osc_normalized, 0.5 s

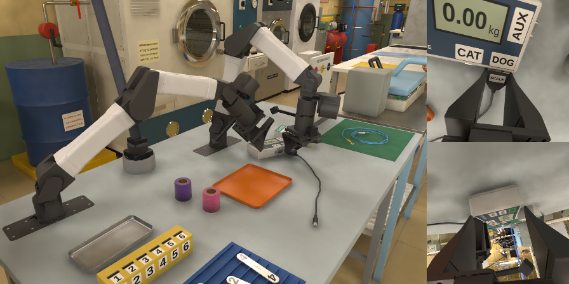R 208 314 47, 16 68 -72, -95 31 8, 75. L 296 408 26, -4 1 -100, 32 95 -1, 30. Camera 814 -504 485, -64 66 -39, 72 70 0

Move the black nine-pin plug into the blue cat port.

[0.052, -0.024, 0.006, 0.003, 0.010, 0.048, -1.00, 0.049, -0.016, 0.000, 0.005, 0.004, 0.028, 0.33]
